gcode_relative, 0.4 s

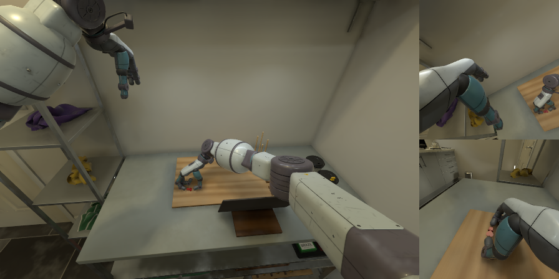R 707 30 12, -45 6 -89, 12 99 0, 22, tips 24 28 133, 25 87 135, 9 54 93. L 743 197 561, 0 0 -100, -100 0 0, 119, tips 22 14 152, 30 -130 154, 6 -130 154. Base. Camera 138 -10 748, 81 -10 -58, -12 -99 0

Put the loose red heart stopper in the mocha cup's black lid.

T1 G91 G1 X0.1 Y0.3 Z-2.9
